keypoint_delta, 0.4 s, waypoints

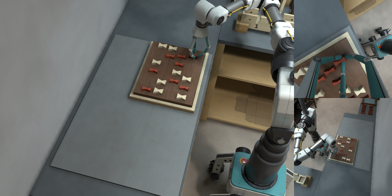R 290 1390 1428, -1 100 0, 25 0 -97, 12, tips 0 -11 199, 11 6 199, -12 7 199. Base. Camera 2259, 2 78 63, 100 -2 0

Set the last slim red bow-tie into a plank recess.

R499504500505500488499500512t499509497i490494496m512491495 B500500500
